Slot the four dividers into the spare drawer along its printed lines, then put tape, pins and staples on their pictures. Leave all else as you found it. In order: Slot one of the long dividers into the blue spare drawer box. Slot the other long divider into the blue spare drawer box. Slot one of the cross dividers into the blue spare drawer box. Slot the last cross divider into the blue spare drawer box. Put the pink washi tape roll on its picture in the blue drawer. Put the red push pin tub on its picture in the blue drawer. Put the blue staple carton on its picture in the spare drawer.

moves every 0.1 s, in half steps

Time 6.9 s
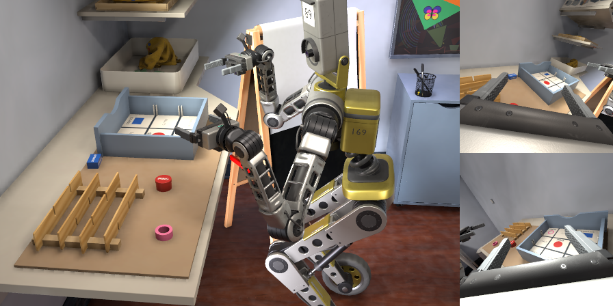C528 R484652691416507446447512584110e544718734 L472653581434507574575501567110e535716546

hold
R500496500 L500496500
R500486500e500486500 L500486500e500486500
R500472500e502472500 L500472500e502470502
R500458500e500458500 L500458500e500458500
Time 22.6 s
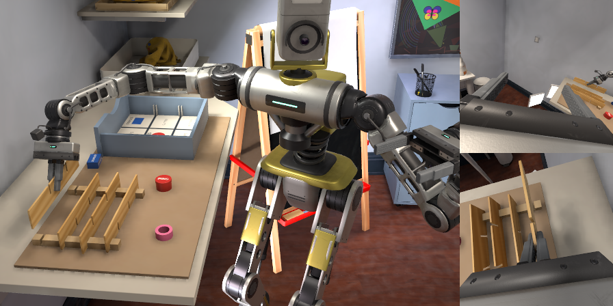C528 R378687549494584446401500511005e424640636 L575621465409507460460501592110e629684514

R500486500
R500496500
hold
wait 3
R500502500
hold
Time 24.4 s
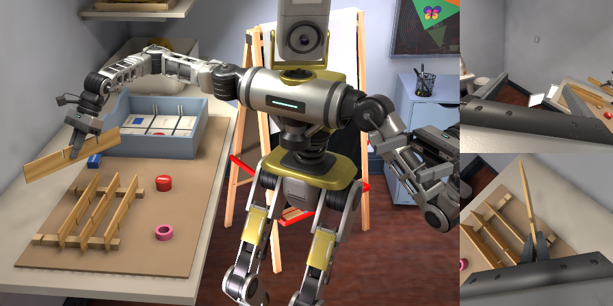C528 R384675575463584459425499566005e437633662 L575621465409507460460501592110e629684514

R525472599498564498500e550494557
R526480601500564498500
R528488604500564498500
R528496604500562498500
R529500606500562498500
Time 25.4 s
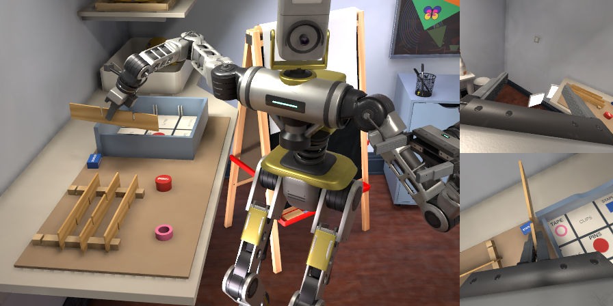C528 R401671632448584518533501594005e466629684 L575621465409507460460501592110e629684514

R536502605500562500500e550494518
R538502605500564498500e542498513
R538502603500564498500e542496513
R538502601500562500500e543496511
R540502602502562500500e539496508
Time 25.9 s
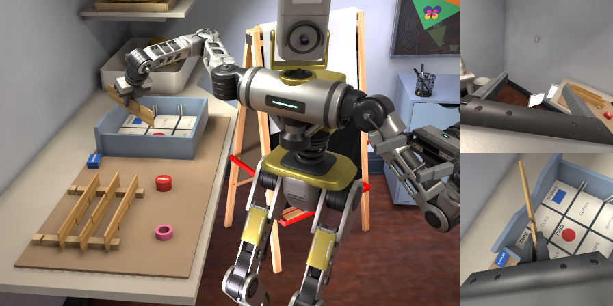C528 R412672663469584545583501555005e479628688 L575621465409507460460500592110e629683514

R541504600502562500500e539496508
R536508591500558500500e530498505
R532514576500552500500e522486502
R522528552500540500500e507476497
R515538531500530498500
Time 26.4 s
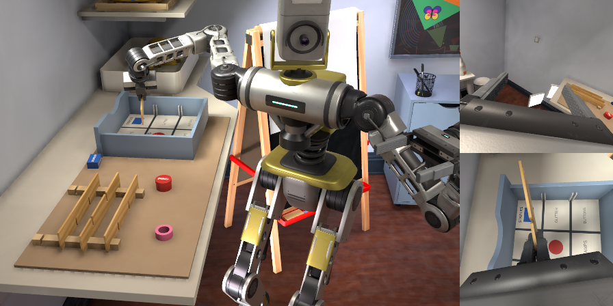C528 R420675682492584554599501514005e486625689 L575621465409507460460501592110e629684514

R506538513500518500500
R502530502500510500500
R500514498
hold
hold
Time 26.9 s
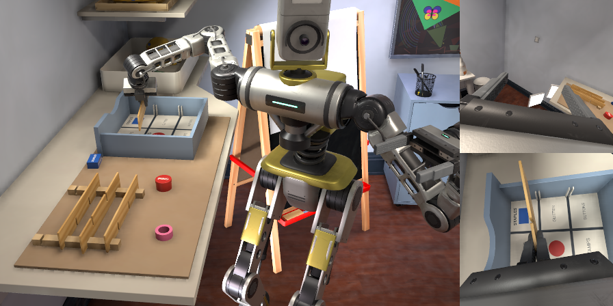C528 R421682684498584555600500504005e484625689 L575621465409507460460501592110e629684514

R498514498
R496526497
R496526499500510500500e486494498
R500522500500518500500e475484492
R504518501500520500500e477488492
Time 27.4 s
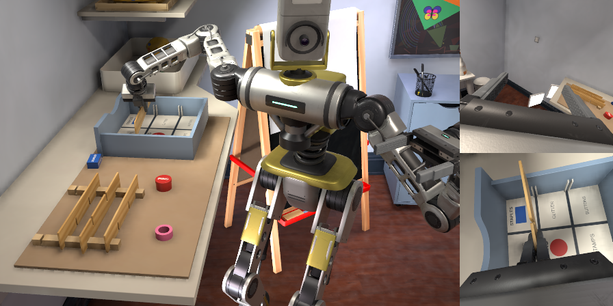C528 R420687684503584555600500495005e481624688 L575621465409507460460500592110e629684514

R504516499500518500500
R502518500
R500522500
R500530500
R500536500
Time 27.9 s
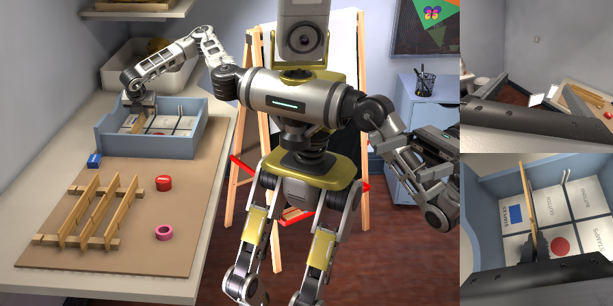C528 R421693684506584554599500489005e477625688 L575621465409507460460500592110e629684514

R500542500
R500540500
R500536500e494518501
R500530500e496516501
R500516500e496504499
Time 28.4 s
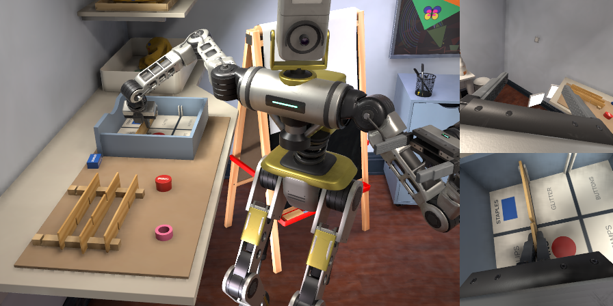C528 R421703684506584554599500489005e475628687 L575621465409507460460501592110e629684514

hold
hold
hold
R500506500500500500518
hold
hold
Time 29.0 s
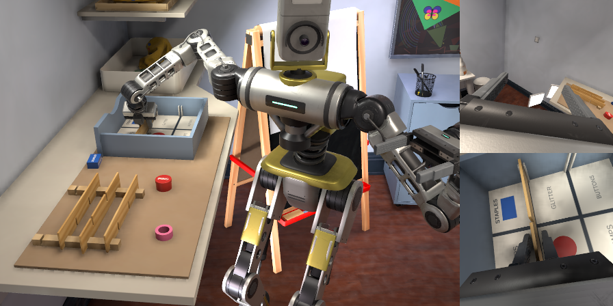C528 R421704684506584554599500489023e474628687 L575621465409507460460501592110e629684514

hold
R500490500
R500476500
R500450500
R500420498
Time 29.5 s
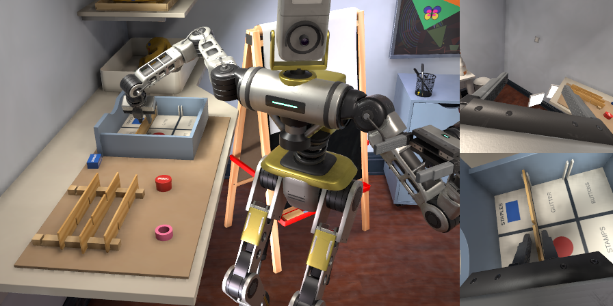C528 R421696684506584554599500489023e476626687 L575621465409507460460501592110e629684514

R501404494500496500500e528478504
R498408488500490500500e520466499
R494426473500480500504e511456494
R490450452500468500500
R488474435500458500500
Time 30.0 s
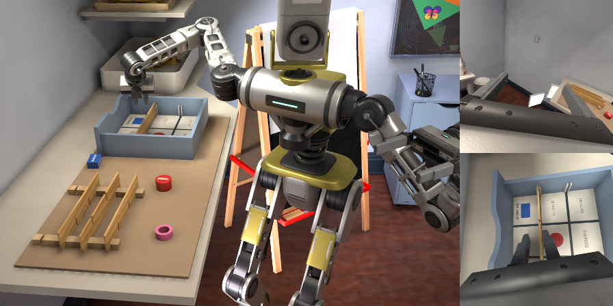C528 R419676675495584554600501508027e480618687 L575621465409507460460501592110e629684514

R486490425500450500500
R484496421500446500500
R485498419500444500500
R485498415500444500500
R485498415500446500500e474510496
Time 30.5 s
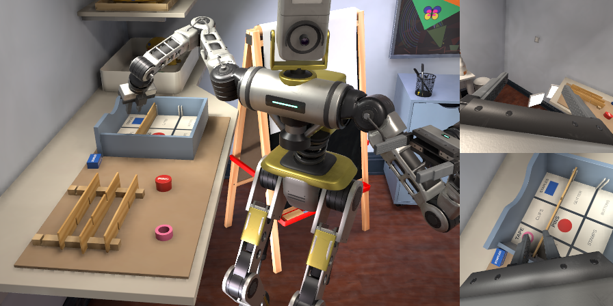C528 R415675653469584545583500556027e476617685 L575621465409507460460500592110e629684514

R485500415500446500500e472512496
R485498415500444500500e471512493
R488498413500444500500
R488498413498444500500
R488498413498444500500
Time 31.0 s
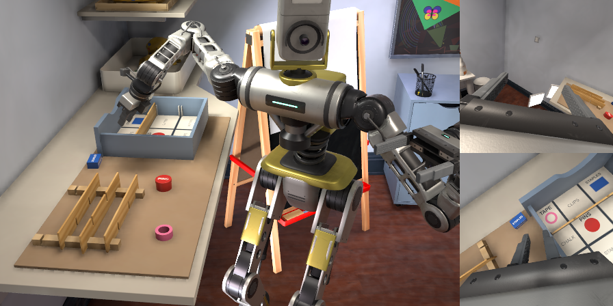C528 R412675630451584524544501590027e467620683 L575621465409507460460501592110e629684514

R490498413500446500500
R490500411500446500500
R490500411500444500500
R492502412498444502500
R492504412498446500500e462522482
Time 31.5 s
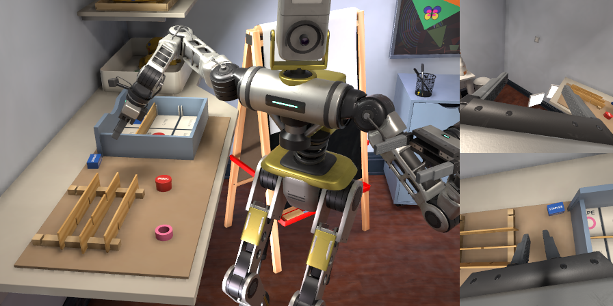C528 R410675608445584499498500600027e457622678 L575621465409507460460501592110e629684514

R494508412500446500500
R494510412500444500500
R496512414500444500500
R496512414500444500500
R496512414498444500500
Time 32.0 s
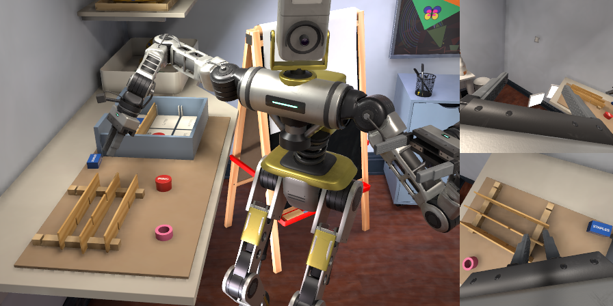C528 R408678582455584470444500583027e446627671 L575621465409507460460500592110e629684514

R498512415498444502500
R498512415500446502500
R500512415500446500500
R499512417500444500500
R499512417500444500500
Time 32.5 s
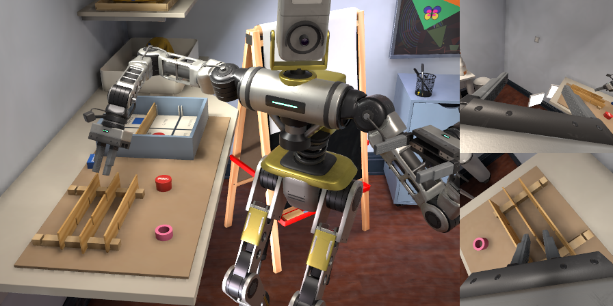C528 R407681559476584451410500545027e435633658 L575621465409507460460501592110e629684514

R500512423500448502500
R501510431498454502500
R500506449498464500500
R499504467500476500500
R499502482500486502500
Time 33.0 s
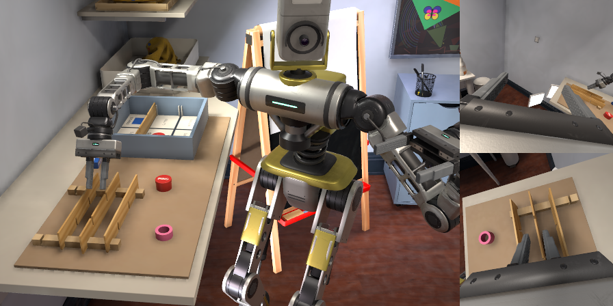C528 R407683545493583445401501514027e427639645 L575621465409507460460501592110e629684514

hold
hold
hold
hold
R501522504
R501546506502500500500
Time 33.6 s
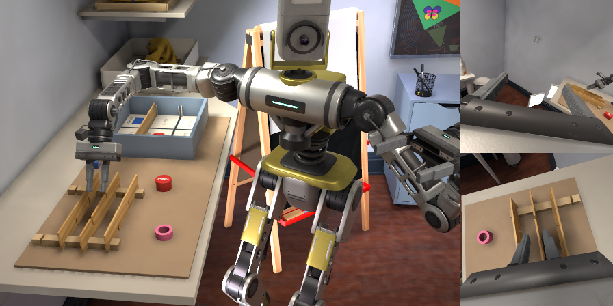C528 R408686545494583445401500511027e427640645 L575621465409507460460500592110e629684514

R501560506
R501564504502502498500
R501562504
R500552502500500500500
R500538502
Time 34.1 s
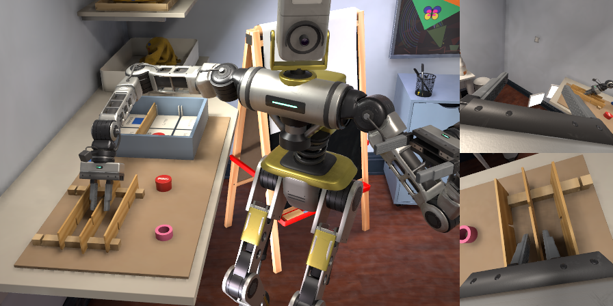C528 R408702545494584446401500512027e427642644 L575621465409507460460501592110e629684514

R500526500
hold
R500504500
hold
R500500500500500500474
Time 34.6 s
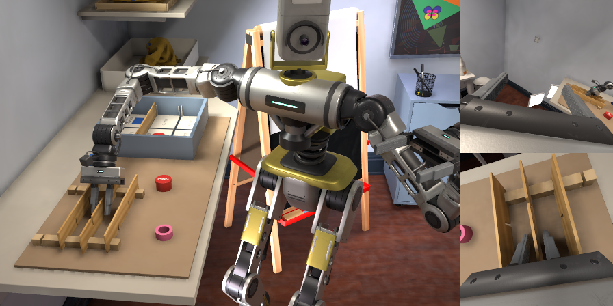C528 R408704545494584446401500512026e427643644 L575621465409507460460501592110e629684514

hold
hold
hold
R500494500
R500484500
R500468500
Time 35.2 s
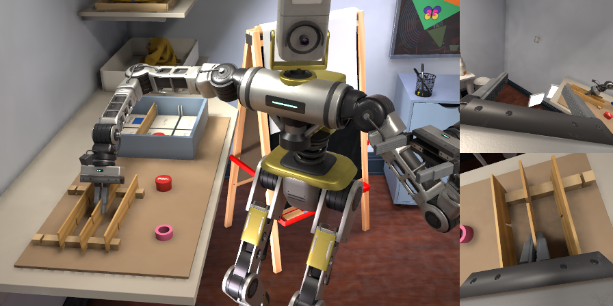C528 R408703545494584446401500512005e427643644 L575621465409507460460501592110e629684514

R500450500
R500436500
R500432500
R500444500
R500462500
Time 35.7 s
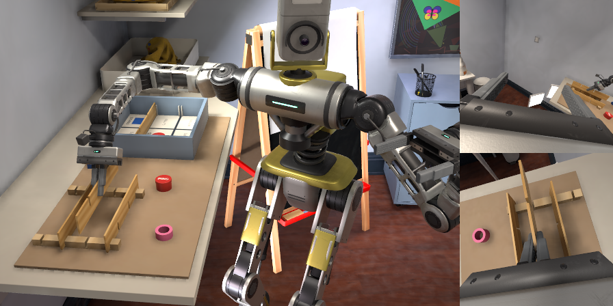C528 R408688545494584446401500512005e428640645 L575621465409507460460501592110e629684514

R500480500
hold
hold
hold
R498486500
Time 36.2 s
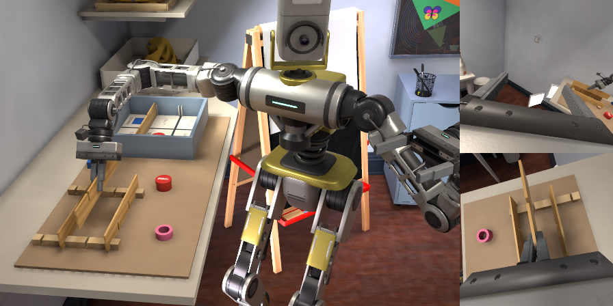C528 R408685545494584446401500512005e428640645 L575621465409507460460501592110e629684514

R500468500
R500448500
R500438500
R500446500
R500466500
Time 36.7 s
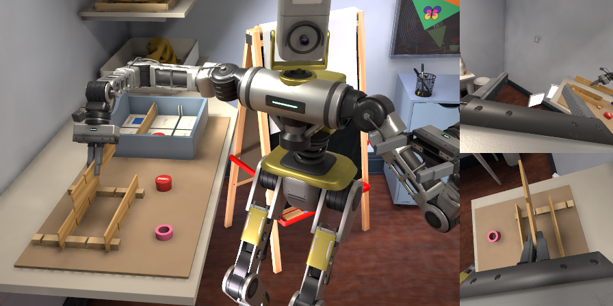C528 R408672546494584446401500512005e427639644 L575621465409507460460501592110e629684514

R500484498
hold
hold
hold
B499500497
B499500488
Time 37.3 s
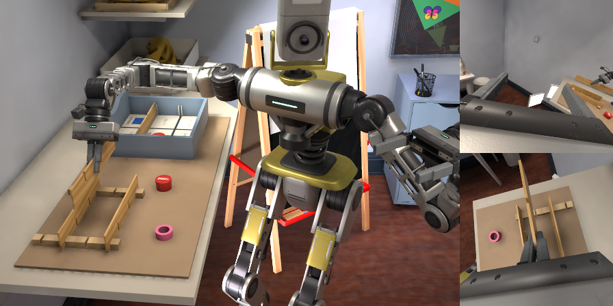C528 R407671546494584446401500512005e427639644 L575621465408507461461500592110e629684514

B500500475
R500500502 L498500500 B501500462
B500500451
R499500504 L498500500 B500500441
B500500433
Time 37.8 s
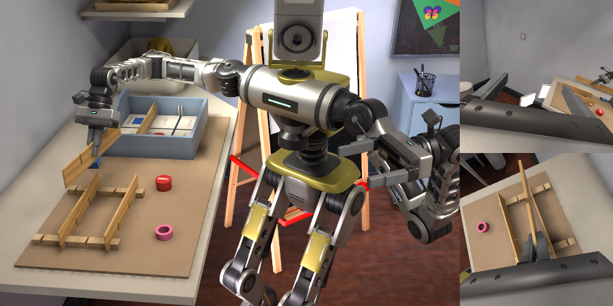C528 R401670572484584448404500529005e436639663 L551621463403507477477500597110e615684503

L498500500 B500500428
B500500425
B500500424
B500500426
B500500431
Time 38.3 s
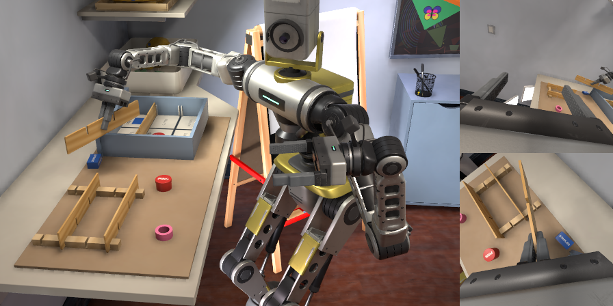C528 R400671615470584454416500555005e459638692 L513621468400507505505500600110e586684489

B500500438
B500500446
L502500500 B500500456
R500500498 B500500468
B500500481
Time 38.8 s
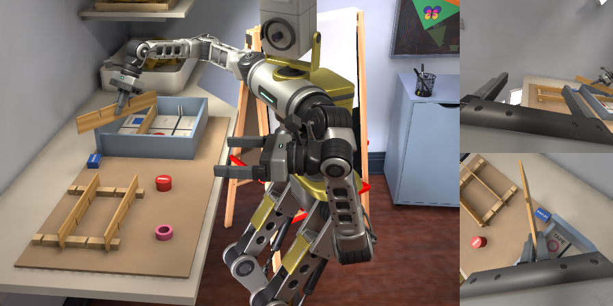C528 R405671640463584460427500568005e478638707 L492621476403507522522501598110e565684484

L502500498
R498500498
hold
hold
hold
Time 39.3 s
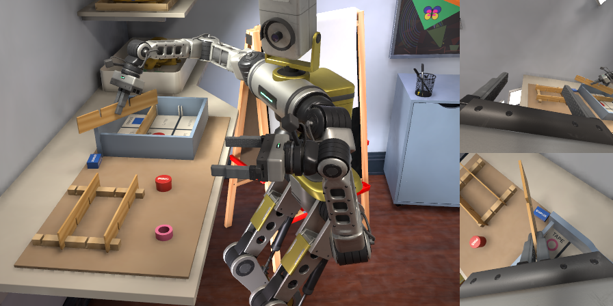C528 R405671640463584460427500568005e479639708 L492621476403507522522500597110e564684484

R523498520500494500500
R550498541500486500500
R575498563500478500500
R591500577500472500500
R600504585500470500500
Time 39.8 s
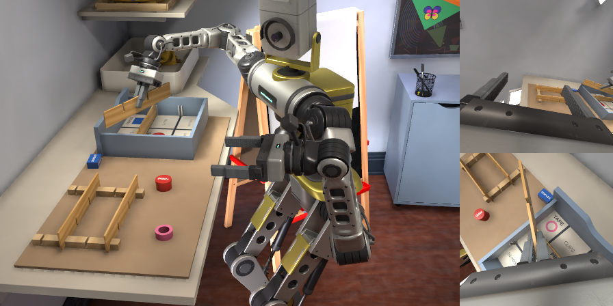C528 R422671655470584455416500555005e497631716 L492621476403507522522501597110e564684484

R602506583500470500500e622464520
R593512576500472500500
R581520566500472498500
R557532548500476498500
R534542528500480498500
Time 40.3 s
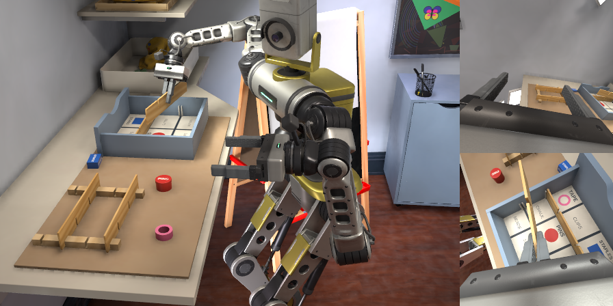C528 R442675671481584449406500535005e522625718 L492621476403507522522500597110e564684483

R516540513500486500500
R505530505500490500500
R502516500
hold
hold
hold
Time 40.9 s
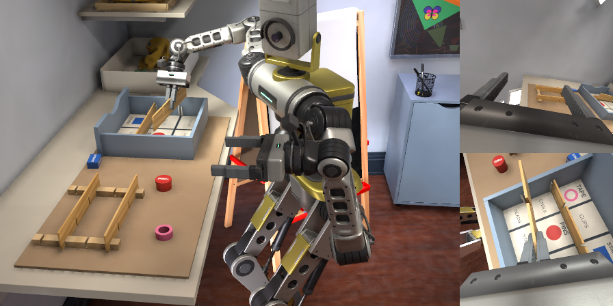C528 R444682673485584448404500527005e522625718 L492621476403507522522501597110e564684483

hold
R498498500
hold
R498498500
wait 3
R500514500
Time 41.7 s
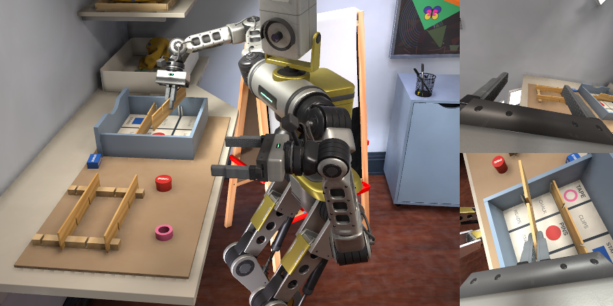C528 R444681673485584448404500527005e521625718 L492621476403507522522501597110e564684483

R502526500500498500500
R502528500500490500500
R502522500500480500500
R504520499500478500500
R502518498500482500500
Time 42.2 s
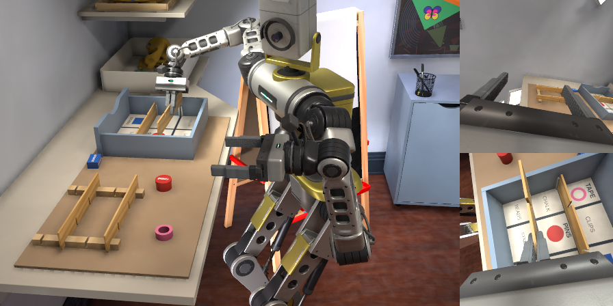C528 R444688672491584446401500516005e518626718 L492621476403507522522501597110e564684483

R502518500
R502522500
R500530502
R500536502
R500540500
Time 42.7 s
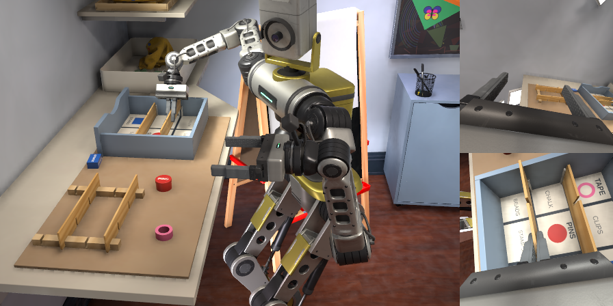C528 R445695673494584446401500512005e515627718 L492621476403507522522501597110e564684483

R500540498
R500536500
R500530502
R500516500
hold
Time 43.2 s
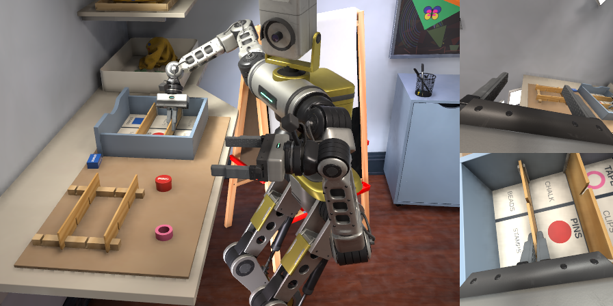C528 R445703673493584446401500512005e512628718 L492621476403507522522501597110e564684483

R500504500
hold
R500504500500500498518
hold
hold
hold
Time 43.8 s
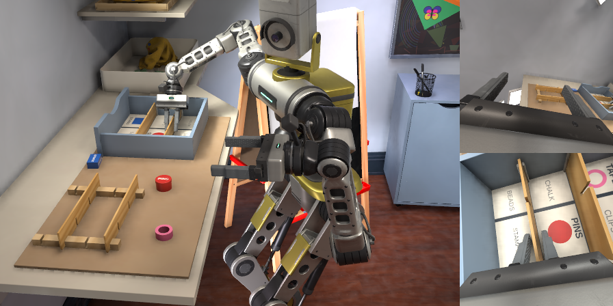C528 R445704673494584446401501512023e512628718 L492621476403507522522500597110e564684483

R502496500
R500484500e510504502
R500464500
R500434500
R498408498
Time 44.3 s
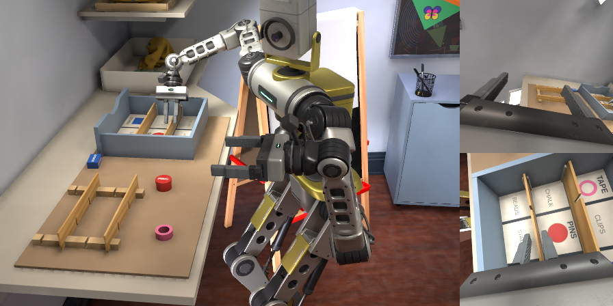C528 R445693673494584446401500512023e515628719 L492621476403507522522501597110e564684484

R494404485
R487414468500498500504
R477438442
R467464418500500500500
R458484398
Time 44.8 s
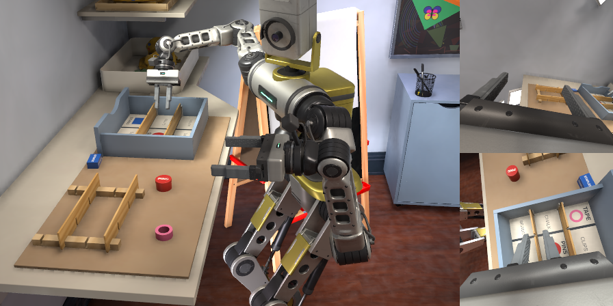C528 R439676658494584446401500511027e510628718 L492621476403507522522501597110e564684484

R453492387
R452496385
R452496385
R452496383
R452496383
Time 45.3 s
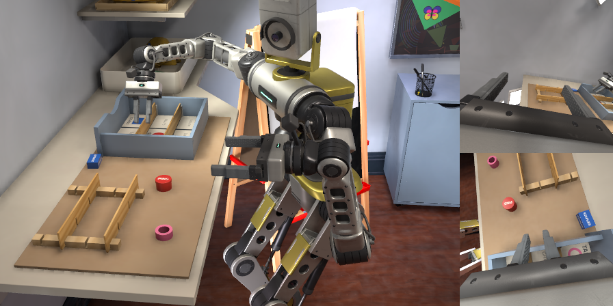C528 R426675626494584446401501511027e481638709 L492621476403507522522501597110e564684484

R452498383e400526427
R452498383e408518418
R452502385e417516412
R452508385e426516405
R452514385e435508400
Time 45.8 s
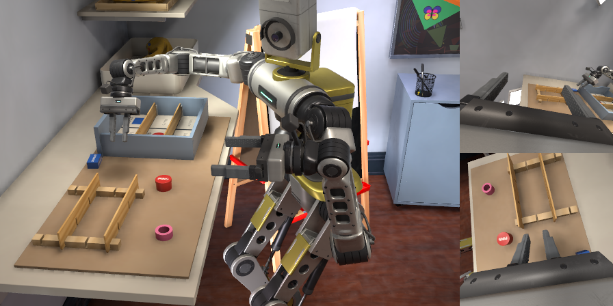C528 R413675595495584446401501511027e457644686 L492621476403507522522501597110e564684484

R452516385
R452518385
R452520385
R452520385
R451518389
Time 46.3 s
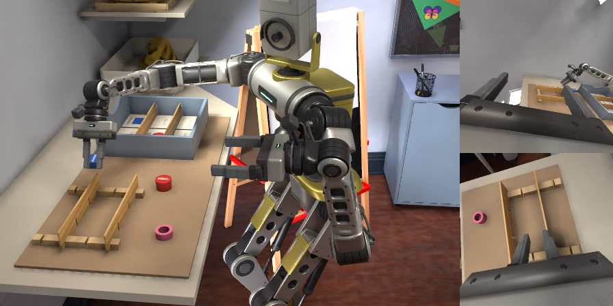C528 R400680563495584446401501511027e445645654 L492621476403507522522501597110e564684483

R455518400
R461516415
R473510441
R483506465
R488504486
